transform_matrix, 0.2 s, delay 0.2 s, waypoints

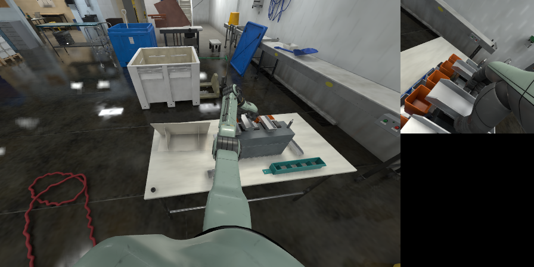R 839 224 309, 7 -7 -100, 69 -71 9, 51, tips 20 19 149, 30 89 150, 8 89 150, -14 51 67. Base. Head 37 45. Camera 97 49 881, 57 42 -71, 60 -80 0
matrix: 0.716 0.695 0.069 0.839 0.698 -0.713 -0.066 0.224 0.003 0.095 -0.995 0.309; gripper: 0.051; thumb: 0.020 0.019 0.149; index: 0.030 0.089 0.150; middle: 0.008 0.089 0.150; ring: -0.014 0.051 0.067
base: 0.000 0.000 0.000
head: 0.639 0.787

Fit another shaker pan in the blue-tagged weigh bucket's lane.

matrix: 0.713 0.698 0.070 0.839 0.701 -0.710 -0.069 0.223 0.002 0.098 -0.995 0.304; gripper: 0.036; thumb: 0.021 0.038 0.146; index: 0.029 0.080 0.149; middle: 0.008 0.080 0.147
